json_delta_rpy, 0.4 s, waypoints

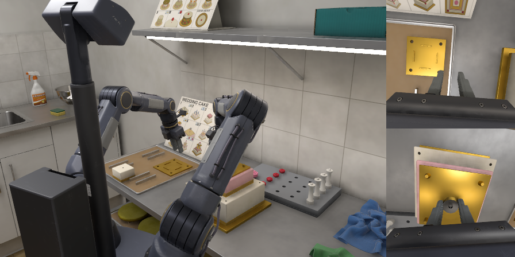R 527 -97 185, 0 0 -100, 10 99 0, 31. L 666 197 141, 24 -8 -97, -33 -94 0, 30. Base. Camera -572 -590 749, 82 47 -33, 48 -87 -3

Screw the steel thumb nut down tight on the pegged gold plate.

{"right": {"position": {"x": 0.3, "y": 0.0, "z": -0.8}, "rotation": {"roll": 0.0, "pitch": 0.0, "yaw": -49.0}, "grip": 0.00}, "left": {"position": {"x": 0.2, "y": -0.3, "z": 0.2}}, "base": {"forward": 0.0, "left": 0.2, "turn_left": 0.0}}
